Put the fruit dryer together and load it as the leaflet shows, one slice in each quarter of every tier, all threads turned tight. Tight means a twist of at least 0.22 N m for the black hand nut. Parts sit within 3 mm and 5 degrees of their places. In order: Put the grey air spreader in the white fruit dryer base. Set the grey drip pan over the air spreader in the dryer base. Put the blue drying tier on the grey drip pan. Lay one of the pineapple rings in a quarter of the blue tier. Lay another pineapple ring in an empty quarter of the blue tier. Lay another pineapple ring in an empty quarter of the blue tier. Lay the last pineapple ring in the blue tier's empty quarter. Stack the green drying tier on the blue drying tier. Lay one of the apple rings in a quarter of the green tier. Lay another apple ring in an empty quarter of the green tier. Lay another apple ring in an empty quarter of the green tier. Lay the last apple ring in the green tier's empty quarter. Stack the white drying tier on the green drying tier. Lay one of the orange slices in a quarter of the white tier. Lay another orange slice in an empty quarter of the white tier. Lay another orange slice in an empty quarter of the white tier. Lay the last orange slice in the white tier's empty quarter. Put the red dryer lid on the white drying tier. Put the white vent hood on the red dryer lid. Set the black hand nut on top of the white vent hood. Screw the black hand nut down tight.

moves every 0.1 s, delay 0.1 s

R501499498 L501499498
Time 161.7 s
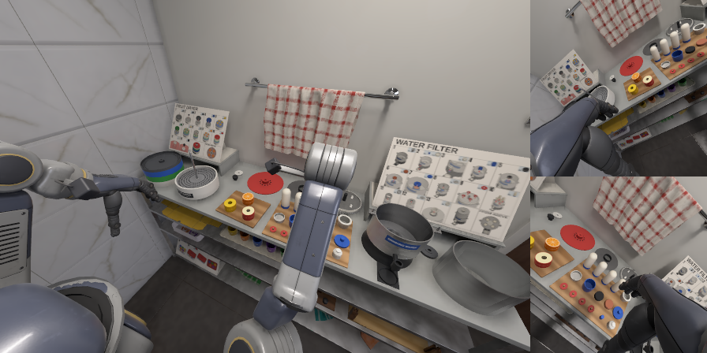C535 R530591338500600500533500594096t515488623i521606624m504606625r487607622l472604602e498593264 L418585328500600500467500406096t515512623i521394624m504394625r487393622l472396602e387598269 E519536

E491510
E470531
E449551
E444556
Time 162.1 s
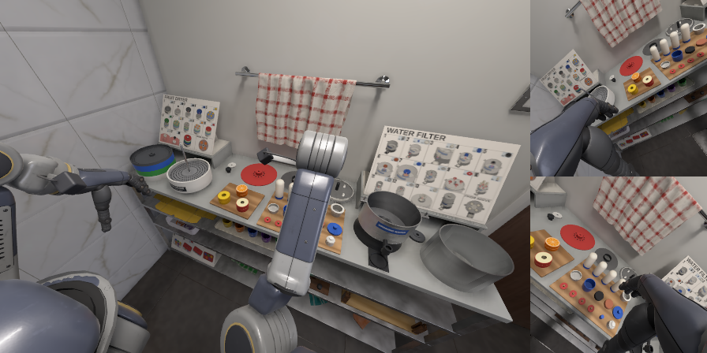C539 R522589341500600500526500596096t515488623i521606624m504606625r487607622l472604602e495591265 L412583323500600500474500404096t515512623i521394624m504394625r487393622l472396602e384596262 E515540

E460541
hold
hold
hold
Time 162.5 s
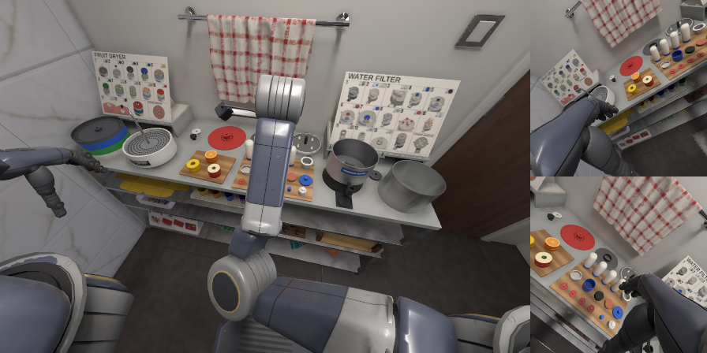C549 R503585345500600500510500600096t515488623i521606624m504606625r487607622l472604602e489588266 L397580309500600500490500400096t515512623i521394624m504394625r487393622l472396602e380592244 E505550

R501500499
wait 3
R500498500
R499496502501498500500
R498492504503496500500e503500506
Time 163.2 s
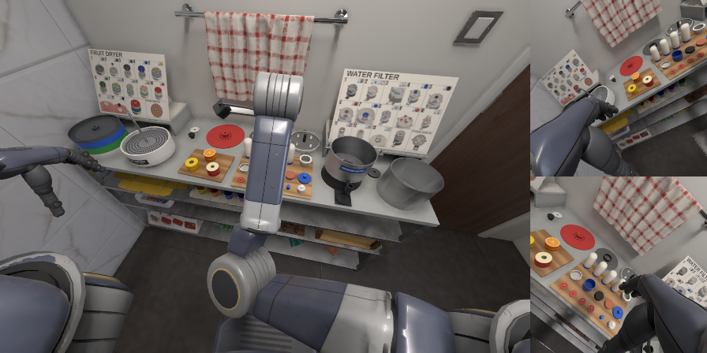C550 R502585346500600500509500600096t515488623i521606624m504606625r487607622l472604602e489587266 L397580309500600500491500400096t515512623i521394624m504394625r487393622l472396602e380592244 E505550

R496488506504494500500e505500510
R495484509505491500500e506499513
R493481511506489500500e507498515
R492478512507488499500e509497517 L501499499
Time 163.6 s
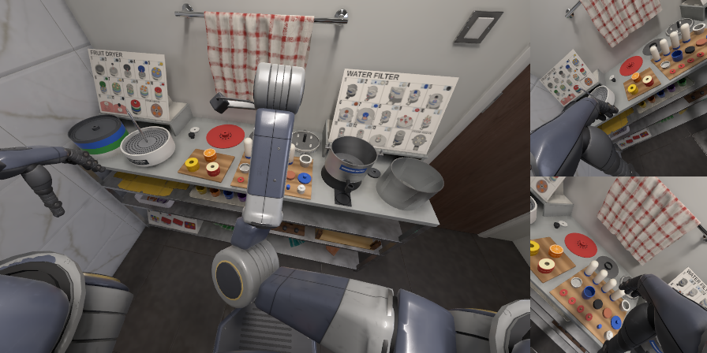C550 R500580349501600505500495600096t515488623i521606624m504606625r487607622l472604602e490587270 L397580309500600500491500400096t515512623i521394624m504394625r487393622l472396602e380592244 E505550

R491475512508486498500e511497519
R490473512509484497500e513497522
R490473513510482495500e516497524
R491473512510480493500e519497525
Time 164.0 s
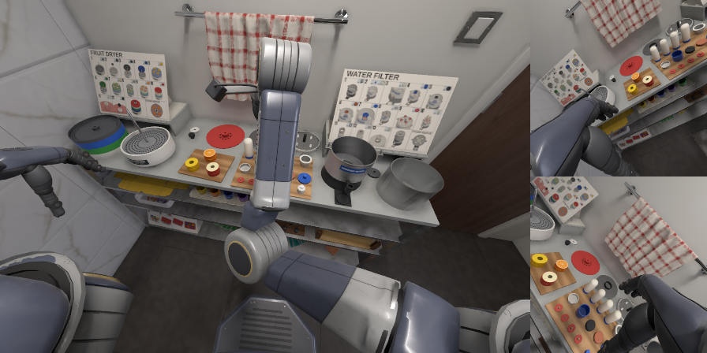C550 R495570356502599517478484596096t515488623i521606624m504606625r487607622l472604602e495586279 L397580309500600500491500400096t515512623i521394624m504394625r487393622l472396602e380592244 E505550

R491473511510479492500e522496526
R491476510510478490500e526496527
R492481509510478488500e529496527
R494486507509477486500e532496526
